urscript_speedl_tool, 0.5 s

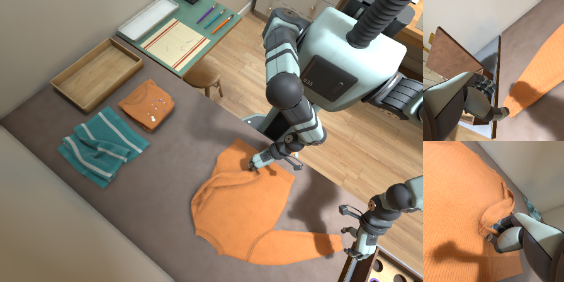R 242 818 213, -1 100 1, -93 -1 -36, 0, tips 14 41 100, 18 51 105, 3 48 104, -11 44 102. L 502 735 -59, 0 100 0, -2 0 100, 44, tips 12 -11 104, 18 -67 105, 3 -67 105, -10 -68 102. Base. Camera 1616, 6 93 37, 100 -7 0

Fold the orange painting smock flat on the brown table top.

speedl(in_tool([-0.007, 0.019, -0.061, 0.00, 0.00, -0.02]), a=5) # right
rq_move(255) # right
set_thumb([0.000, 0.000, 0.000]) # right
set_index([0.000, 0.000, 0.000]) # right
set_middle([0.000, 0.000, 0.000]) # right
set_ring([0.000, 0.000, 0.000]) # right
speedl(in_tool([0.000, 0.000, 0.000, 0.00, 0.00, 0.00]), a=5) # left
rq_move(114) # left
set_thumb([0.000, 0.000, 0.000]) # left
set_index([0.000, 0.000, 0.000]) # left
set_middle([0.000, 0.000, 0.000]) # left
set_ring([0.000, 0.000, 0.000]) # left
set_base([0.000, 0.000, 0.000])
